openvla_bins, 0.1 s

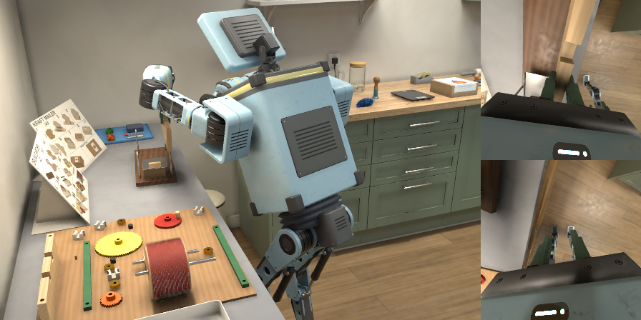R -117 -42 2044, 4 93 36, 61 -31 73, 38. L -330 -173 2100, -1 93 38, 97 -7 21, 20. Base. Camera 1620, -4 -93 -36

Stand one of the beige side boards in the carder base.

128 128 128 128 128 128 87 129 129 129 128 129 128 0 128 128 128
